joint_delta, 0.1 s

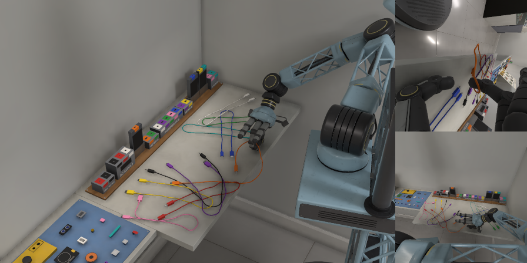R joints 104 79 56 112 -30 56 -113, 398 -288 861, 17 75 -64, 9 64 77, 28, tips 0 -26 157, 30 125 157, 0 26 160, -30 125 157. Torso joints 593. Base. Camera 116 1435 2290, 22 -76 -61, -96 -27 -2

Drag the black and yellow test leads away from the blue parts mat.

R498508502495508512496515t500486504i500500500m500502500r500500500 B500500500
